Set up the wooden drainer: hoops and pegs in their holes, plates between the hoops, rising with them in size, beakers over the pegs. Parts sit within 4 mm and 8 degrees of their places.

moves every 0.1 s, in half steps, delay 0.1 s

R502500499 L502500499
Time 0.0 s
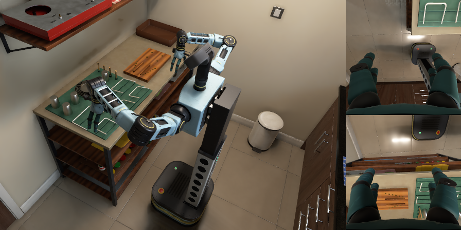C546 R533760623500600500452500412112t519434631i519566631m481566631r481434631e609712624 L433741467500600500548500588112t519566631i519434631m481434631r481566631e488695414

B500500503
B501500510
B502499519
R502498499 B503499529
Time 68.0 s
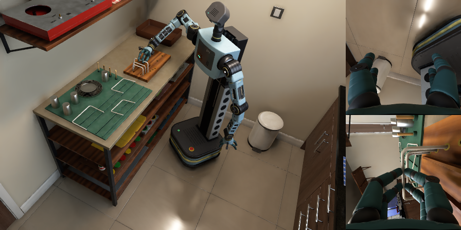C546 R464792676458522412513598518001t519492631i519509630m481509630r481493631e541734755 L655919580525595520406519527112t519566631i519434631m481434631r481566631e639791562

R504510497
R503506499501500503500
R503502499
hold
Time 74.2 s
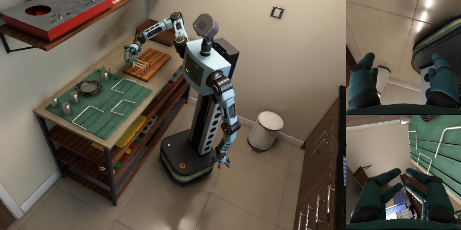C546 R444764632474527407531593518009t519487630i519512629m481512629r481490629e523719709 L633919535525595520405519525112t519566631i519434631m481434631r481566631e618791517

R486504455506486456500
R486502455508488455500
R486500455510488456500
R487500454513490455500
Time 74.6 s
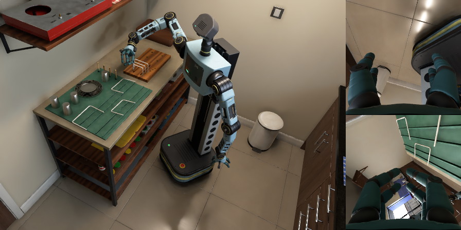C546 R441765624492536407554580526013t519486631i519514631m481514631r481486631e512721706 L633919535525595520405519525112t519566631i519434631m481434631r481566631e618791517

R489498455515492456500
R489498455517494455500
R488496456521496457500
R487496458522498459500
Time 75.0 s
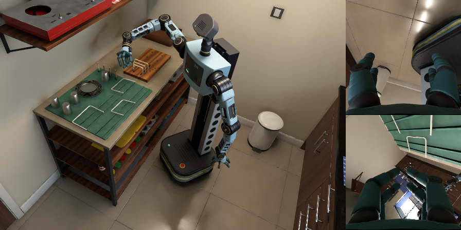C546 R440765618505543410569564534013t519486631i519515631m481515631r481485631e502726702 L633919535525595520405519525112t519566631i519434631m481434631r481566631e618791517

R487494458524500460500
R489494459525502463500
R489492459526504464500
R489492459528506465500
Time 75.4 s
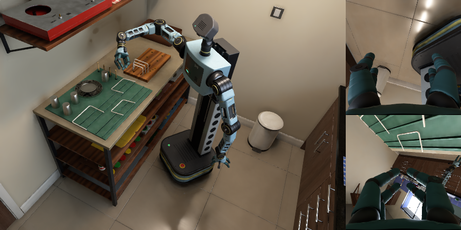C546 R437764610518553417582539542013t519486631i519515631m481515631r481485631e493733696 L633919535525595520405519525112t519566631i519434631m481434631r481566631e618791517

R489492459530508466500
R489494459531508468500
R490494457533510469500
R490494457533512469500
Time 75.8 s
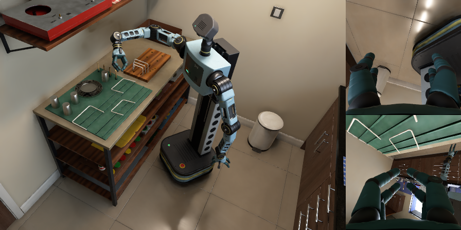C546 R435764604526562426589514543013t519486631i519515631m481515631r481485631e484739687 L633919535525595520405519525112t519566631i519434631m481434631r481566631e618791517

R491494458534514472500
R491496458535516475500
R491498458536518475500
R493500459536520475500
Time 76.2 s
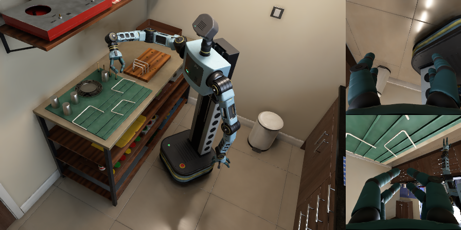C546 R433764597531571436593491536013t519486631i519515631m481515631r481485631e477739676 L633919535525595520405519525112t519566631i519434631m481434631r481566631e618791517

R494502457537520478500
R495506460536522480500
R495510460537522483500
R496514462536524484500
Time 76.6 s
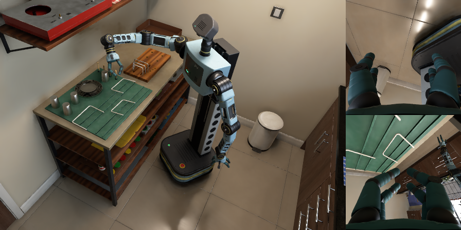C546 R432765591534579448594473521013t519486631i519515631m481515631r481485631e471738666 L633919535525595520405519525112t519566631i519434631m481434631r481566631e618791517

R496516462536526486500
R497522461535526488500
R499528462537528489500
R500536462536528491500
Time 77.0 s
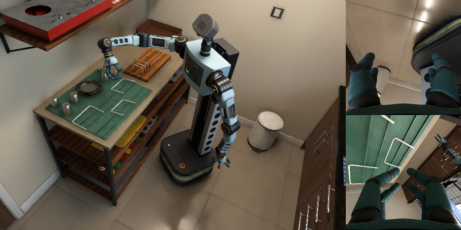C546 R431768585534584459593463503013t519486631i519515631m481515631r481485631e468736656 L633919535525595520405519525112t519566631i519434631m481434631r481566631e618791517

R500544462535530492500
R502556463536530495500
R502570463536532495500
R504588464533532496500
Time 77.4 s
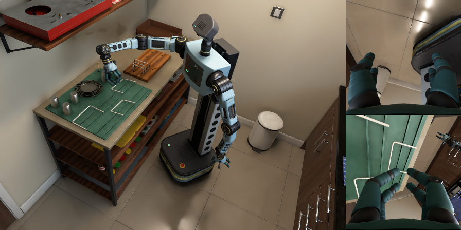C546 R431778578533590473589461476013t519486631i519515631m481515631r481485631e467737646 L633919535525595520405519525112t519566631i519434631m481434631r481566631e618791517

R505600467531530500500
R505602476524524501500
R504592482517518502500
R504570491511512501500
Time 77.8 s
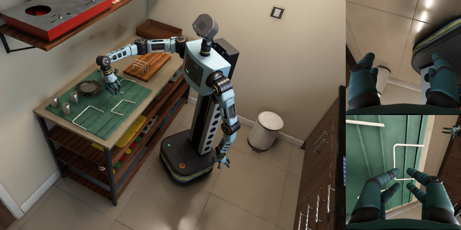C546 R431792574531593482584464459013t519486631i519515631m481515631r481485631e468741638 L633919535525595520405519525112t519566631i519434631m481434631r481566631e618791517

R504546497
R502524501
hold
hold
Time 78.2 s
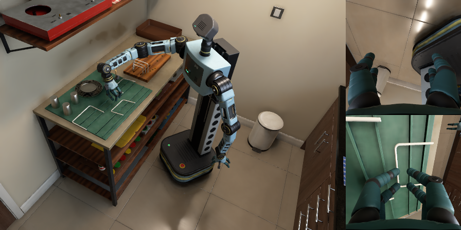C546 R431800573530594484582466454013t519486631i519515631m481515631r481485631e468743636 L633919535525595520405519525112t519566631i519434631m481434631r481566631e618791517

hold
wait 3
R503498504
hold
hold
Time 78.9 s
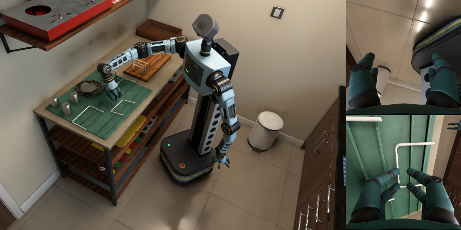C546 R431800573530594484582466454013t519486631i519515631m481515631r481485631e468743637 L633919535525595520405519525112t519566631i519434631m481434631r481566631e618791517

hold
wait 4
R504524497500496500500
R505548494498494499500
R506562492
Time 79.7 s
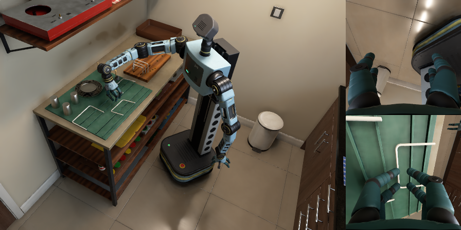C546 R431804573531594484583465456013t519486631i519515631m481515631r481485631e469745636 L633919535525595520405519525112t519566631i519434631m481434631r481566631e618791517

R504560495
R503546499
R503532499
R510516498
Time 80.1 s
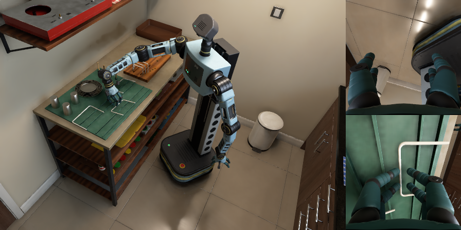C546 R432812572531594484583465457013t519486631i519515631m481515631r481485631e470748633 L633919535525595520405519525112t519566631i519434631m481434631r481566631e618791517

R516506494
R521502493
R525500490
R526500488
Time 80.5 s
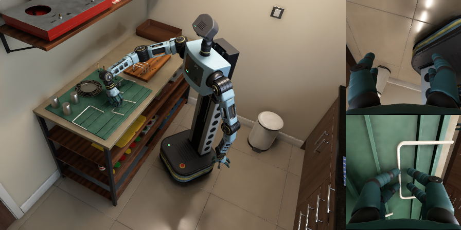C546 R434813571531594484583465457013t519486631i519515631m481515631r481485631e470749634 L633919535525595520405519525112t519566631i519434631m481434631r481566631e618791517

R525500490
R519500493
hold
R498500504
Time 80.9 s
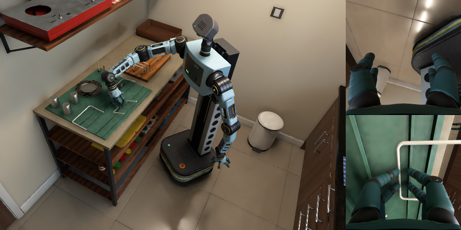C546 R437813569531594484583465457013t519485631i519515631m481515631r481485631e470749636 L633919535525595520405519525112t519566631i519434631m481434631r481566631e618791517

R490500506501500503500
R488500506506500512500t500499500
R493500505510500520500
R496502503513500528500
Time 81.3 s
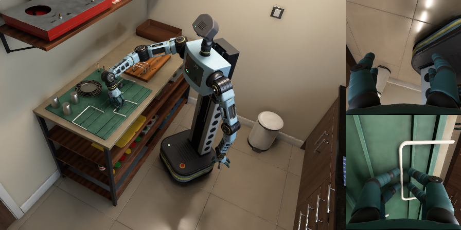C546 R435813570524596487585473456013t519485631i519515631m481515631r481486631e470749636 L633919535525595520405519525112t519566631i519434631m481434631r481566631e618791517

R501502503515500529500
R502502501511500523500t500499501
hold
hold
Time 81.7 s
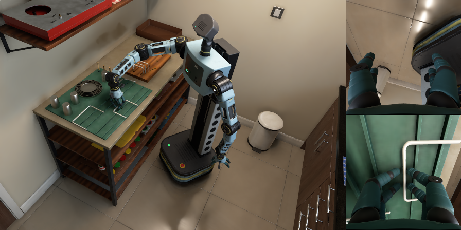C546 R435814570513599493588486454013t519486631i519515631m481515631r481486631e469747638 L633919535525595520405519525112t519566631i519434631m481434631r481566631e618791517

hold
hold
R501498503t500504500i500495500m500495500r500505500
Rt500505500
Rt500505500i500495500m500495500r500505500
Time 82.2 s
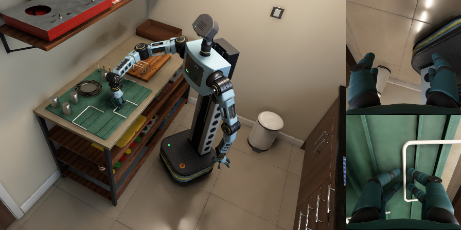C546 R435814570512599493588486454007t519489631i519512631m481512631r481489631e469747638 L633919535525595520405519525112t519566631i519434631m481434631r481566631e618791517

Rt500505500i500495500m500495500r500505500
R502498501t500501500i500499500m500497500r500505500
R502496501t500503498i500495498m500495498r500504498
R502494501t500507496i500488494m500489494r500510494
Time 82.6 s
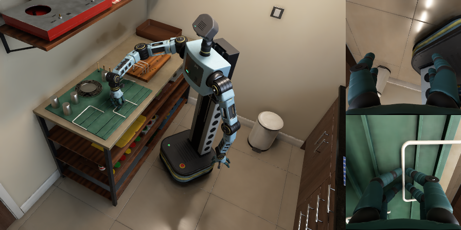C546 R435813570512599493588486454003t519491631i519510631m481510632r481491631e469747638 L633919535525595520405519525112t519566631i519434631m481434631r481566631e618791517

R502492501t500511495i500482491m500482491r500516491
R502486501t500511495i500482491m500482491r500517491
R502480501m500483492
R501472503
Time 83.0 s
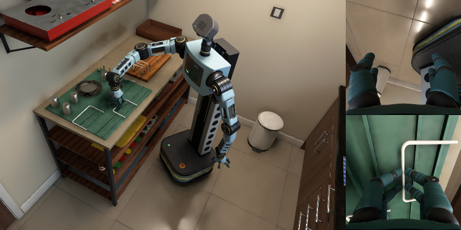C546 R435811570512599493588486454000t519492630i519509631m481508631r481492630e469746638 L633919535525595520405519525112t519566631i519434631m481434631r481566631e618791517

R501468503
R501468503e495480502
R502472501
R502480501
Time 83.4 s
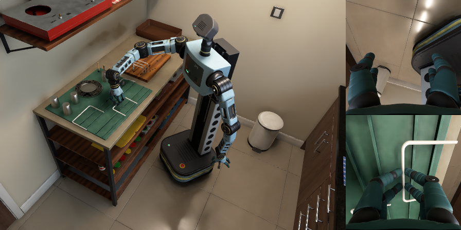C546 R435807570512599493588486454000t519492630i519509631m481508631r481492630e468744639 L633919535525595520405519525112t519566631i519434631m481434631r481566631e618791517

hold
hold
hold
hold
R502468501
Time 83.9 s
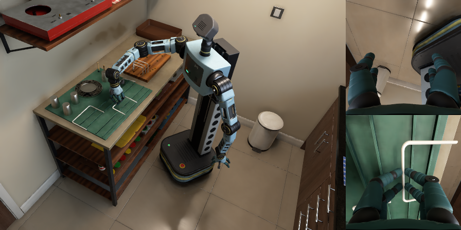C546 R435806570512599493588486454000t519492630i519509631m481508631r481492630e468743639 L633919535525595520405519525112t519566631i519434631m481434631r481566631e618791517

R502434501
R501400503
R501382503
R501372503
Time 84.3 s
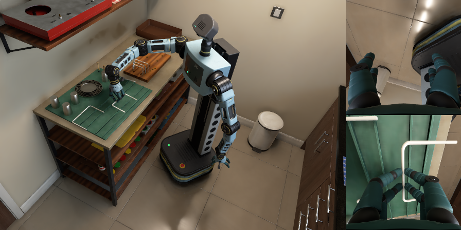C546 R435792570512599493588486454000t519492630i519509631m481508631r481492630e467738640 L633919535525595520405519525112t519566631i519434631m481434631r481566631e618791517

R502372501
R502388501
R502412501
R502446501
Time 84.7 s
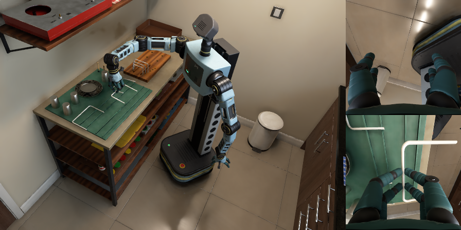C546 R435775570512599493588486454000t519492630i519509631m481508631r481492630e467730639 L633919535525595520405519525112t519566631i519434631m481434631r481566631e618791517

hold
R502490501
hold
hold
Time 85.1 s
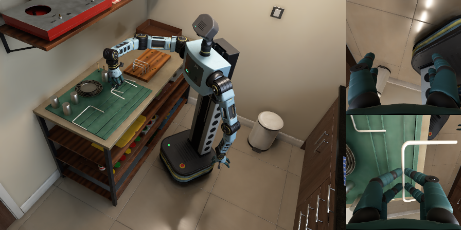C546 R435770570512599493588486454000t519492630i519509631m481508631r481492630e467729639 L633919535525595520405519525112t519566631i519434631m481434631r481566631e618791517

hold
B501502496
B506507486
B513515471
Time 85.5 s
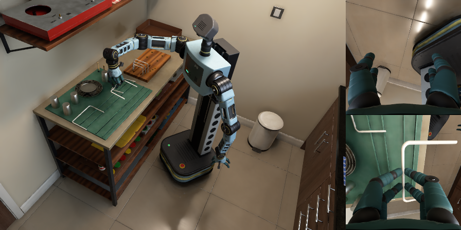C546 R435770572512599493587486453000t519492630i519509631m481508631r481492630e467729639 L632919533525595519406519527112t519566631i519434631m481434631r481566631e616791515

B520523456
B526529444
B531533436
B533535431
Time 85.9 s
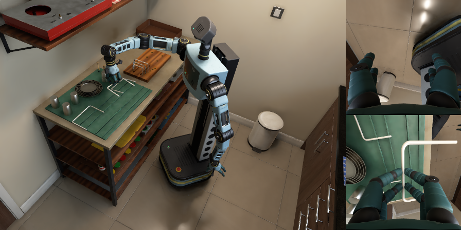C546 R428770579511599491578486439000t519492630i519509631m481508631r481492630e471729641 L616919509528595515411519542112t519566631i519434631m481434631r481566631e598791495

B533535430
B531534432
R503498505 B528531438
B524527448
